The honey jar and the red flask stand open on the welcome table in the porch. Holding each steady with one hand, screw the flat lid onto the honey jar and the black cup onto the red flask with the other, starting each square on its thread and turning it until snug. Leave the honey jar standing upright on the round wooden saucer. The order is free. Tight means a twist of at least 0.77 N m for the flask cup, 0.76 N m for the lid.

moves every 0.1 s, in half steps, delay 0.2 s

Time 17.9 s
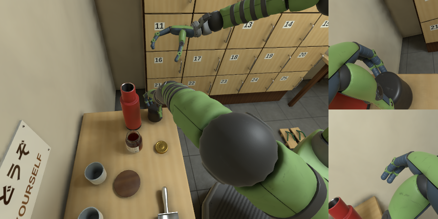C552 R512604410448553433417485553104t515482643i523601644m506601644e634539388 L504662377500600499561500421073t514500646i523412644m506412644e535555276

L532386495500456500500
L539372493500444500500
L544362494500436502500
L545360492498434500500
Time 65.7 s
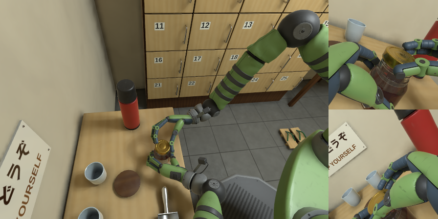C552 R514650326457533416410488541055t516506646i523573644m506579644e609558376 L513670326475553581597515520071t514503647i523419644m506417644e524617201

R502502502
R500502500
R499502496
hold
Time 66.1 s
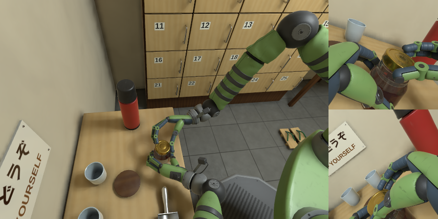C552 R514651327457533416410488541055t515506646i523572644m506579644e609559376 L513670326475553581597515520070t513503647i523419644m506417644e524617201

R505500497 Lt503468503
R506500499
R506502499t501503500
R502504500
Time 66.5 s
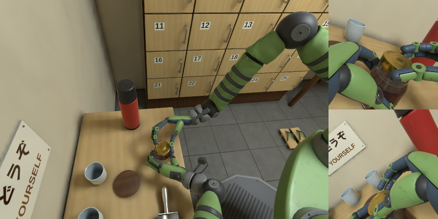C552 R514652326457533416410488541054t514506646i523572644m506578644e608559376 L513670326475553581597514520070t514503647i523419644m506417644e524617201

hold
hold
hold
R502500500t500502500
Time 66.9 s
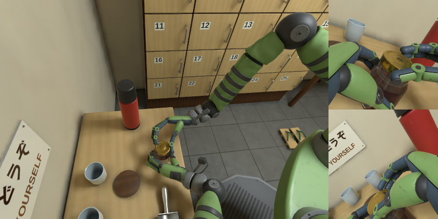C552 R514652326457533416410487541054t516506646i523572644m506579644e608560376 L513670326475553581597515520069t514502647i523419644m506417644e524617201

Rt500501500m500499500
Rt500499500i500501500m500501500
Rt500498500i500502500m500501500
Rt500498500i500503500m500502500
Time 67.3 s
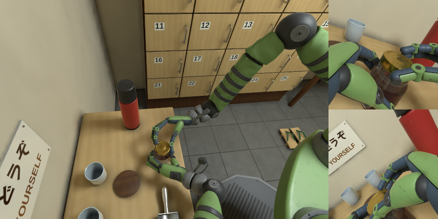C552 R514653326457533416410487541055t516506646i523572644m506579644e608560376 L513670326475553581597514520069t515502647i523419644m506417644e524617201

Rt500497500i500503500m500502500
Rt499494499i500507500m500505500
Rt499488497i500513500m500510500
Rt499489497i500512500
